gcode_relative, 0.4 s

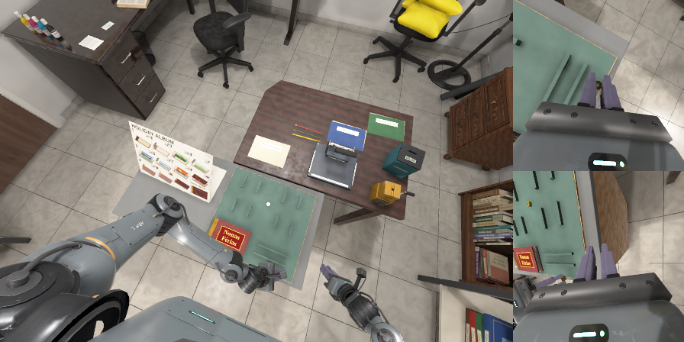R 231 -273 103, 37 36 -86, 5 -93 -37, 14. L 142 -102 58, 15 -51 -85, -96 -30 0, 14. Base. Camera 212 20 979, 34 13 -93, 35 -94 0

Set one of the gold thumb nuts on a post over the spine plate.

T2 G91 G1 X17.3 Y78.4 Z14.7 A3.8 B1.9 C16.3 S0.0
